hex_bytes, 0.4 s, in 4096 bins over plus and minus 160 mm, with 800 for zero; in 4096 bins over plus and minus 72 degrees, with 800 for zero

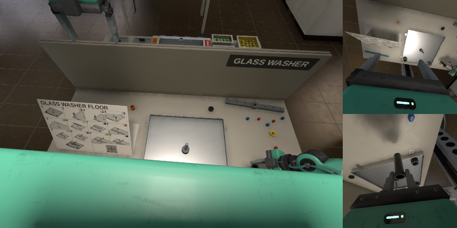R 357 702 138, -49 87 8, -17 0 -99, 31. L -212 268 402, 0 100 0, 100 0 -8, 110. Base. Head 4 60. Camera 852, 0 87 50, 100 0 0

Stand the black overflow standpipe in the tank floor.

5E0AEEA197C17FD790CEE7FF7FC800800800800000800800800800800
